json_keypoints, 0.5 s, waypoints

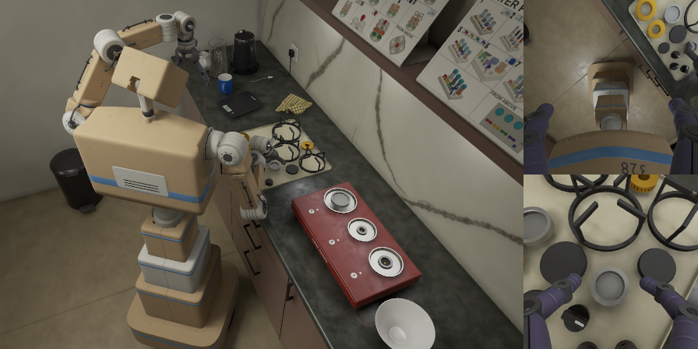R 392 -370 69, 55 -18 -82, -31 -95 0, 66, tips 0 -42 146, 0 41 146. L 347 -14 455, 0 0 -100, 0 -100 0, 126, tips 0 75 146, 0 -74 147. Base. Camera -925 -585 1333, 68 14 -72, 23 -97 3
{"right": {"points": [326.4, -348.2, 167.4, 405.4, -329.3, 69.2, 378.5, -410.8, 69.4], "thumb": [0.0, -41.5, 146.1], "index": [0.0, 41.0, 146.5]}, "left": {"points": [347.1, -13.9, 574.8, 346.8, -86.7, 454.7, 346.8, 59.4, 455.0], "thumb": [0.0, 74.6, 146.0], "index": [0.0, -74.0, 146.5]}, "base": [0.0, 0.0, 0.000]}

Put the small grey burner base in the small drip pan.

{"right": {"points": [324.6, -350.7, 126.0, 402.7, -328.3, 27.8, 378.5, -411.4, 27.6], "thumb": [0.0, -41.7, 146.1], "index": [0.0, 41.5, 146.6]}, "left": {"points": [346.8, -13.7, 574.9, 346.7, -86.6, 454.9, 346.7, 59.5, 455.0]}}
